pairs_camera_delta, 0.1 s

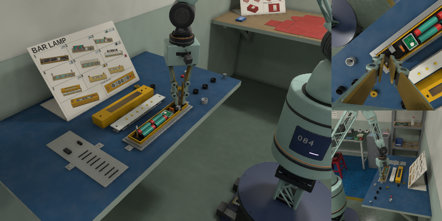R 57 -51 1074, 0 82 58, -99 8 -12, 14. Base. Camera 1408, 0 -82 -58

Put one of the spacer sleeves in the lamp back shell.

position x=+0 y=+0 z=+0 grip=+15 | base forward=+0 left=+0 turn_left=+0.0
